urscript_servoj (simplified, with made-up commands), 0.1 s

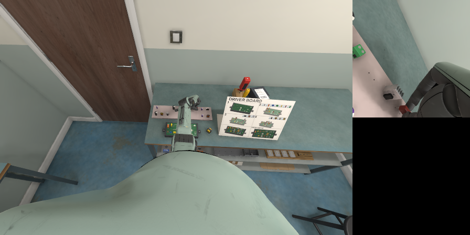R joints -9 31 46 -38 -41 11, 786 9 42, 11 -49 -86, 99 15 4, 0, tips 19 44 148, 22 67 150, 8 52 80, -13 49 71. Torso joints 790. Base. Camera 98 16 936, 52 12 -84, 23 -97 0
servoj([-0.1538, 0.5484, 0.8013, -0.6652, -0.7116, 0.2006])
rq_move(255)
set_thumb([0.019, 0.044, 0.148])
set_index([0.022, 0.067, 0.150])
set_middle([0.008, 0.052, 0.080])
set_ring([-0.013, 0.049, 0.071])
set_torso([0.790])
set_base([0.000, 0.000, 0.0000])

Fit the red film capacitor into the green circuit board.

servoj([-0.1420, 0.4617, 0.9975, -0.5292, -0.7520, -0.0019])
set_thumb([0.020, 0.052, 0.146])
set_index([0.023, 0.058, 0.147])
set_middle([0.008, 0.053, 0.077])
set_ring([-0.013, 0.050, 0.068])
set_base([0.000, 0.000, 0.0006])
